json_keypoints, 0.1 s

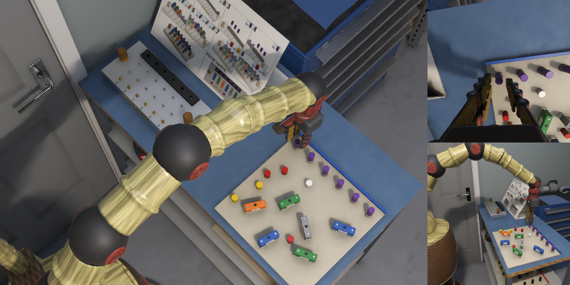R 754 42 76, 0 0 -100, 1 -100 0, 29. Camera 185 -400 1658, 22 33 -92, 80 -60 -3
{"arm": {"points": [754.2, 42.4, 196.2, 754.1, 66.8, 76.2, 754.7, 17.5, 76.3]}}

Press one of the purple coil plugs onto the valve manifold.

{"arm": {"points": [755.2, 42.2, 181.7, 755.1, 66.7, 61.6, 755.7, 17.4, 61.7]}}
